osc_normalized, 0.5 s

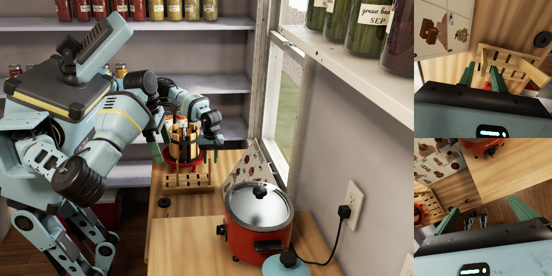R 443 -234 490, 26 0 -97, 0 -100 0, 110. L 555 254 167, 0 -2 -100, -99 -17 1, 36. Base. Camera 638 -1146 1004, -6 89 -46, 100 8 1

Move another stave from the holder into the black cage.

[0.000, 0.000, 0.000, 0.000, 0.000, 0.000, -1.00, -0.001, -0.003, -0.031, 0.006, 0.003, 0.001, 0.34, 0.000, 0.000, 0.000]
